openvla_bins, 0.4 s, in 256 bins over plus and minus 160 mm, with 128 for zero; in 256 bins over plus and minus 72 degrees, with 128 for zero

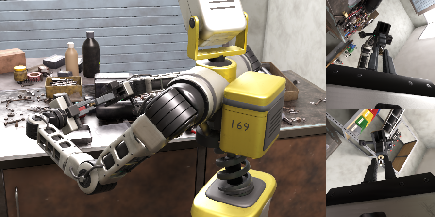R -218 -20 1596, -61 29 -74, 67 -30 -67, 17. L -240 -9 1569, 60 -30 74, -44 -90 -1, 12. Camera 1619, 3 -92 -39

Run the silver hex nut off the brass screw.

128 128 128 120 132 119 0 128 128 129 135 124 138 0
